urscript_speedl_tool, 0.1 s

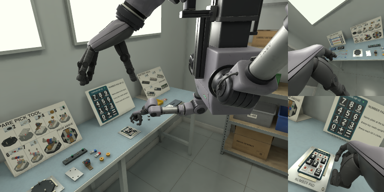R -87 714 1143, -22 96 -16, -73 -5 68, 11, tips 14 28 110, 22 64 110, 5 43 74, -11 40 66, -27 37 59. L -90 127 428, 0 100 0, 100 0 -4, 96, tips 15 12 123, 26 -105 124, 5 -106 125, -16 -106 122, -40 -102 103. Base. Camera 759, -1 39 92, 100 3 0

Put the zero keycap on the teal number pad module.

speedl(in_tool([-0.261, 0.002, -0.029, -0.08, -0.95, -0.72]), a=5) # right
rq_move(226) # right
set_thumb([0.000, 0.000, 0.000]) # right
set_index([0.000, 0.000, 0.000]) # right
set_middle([0.000, 0.000, 0.000]) # right
set_ring([0.000, 0.000, 0.000]) # right
set_little([0.000, 0.000, 0.000]) # right
speedl(in_tool([0.000, 0.000, 0.000, 0.00, 0.00, 0.00]), a=5) # left
rq_move(0) # left
set_thumb([0.000, 0.000, 0.000]) # left
set_index([0.000, 0.000, 0.000]) # left
set_middle([0.000, 0.000, 0.000]) # left
set_ring([0.000, 0.000, 0.000]) # left
set_little([0.000, 0.000, 0.000]) # left
set_base([0.000, 0.000, 0.00])
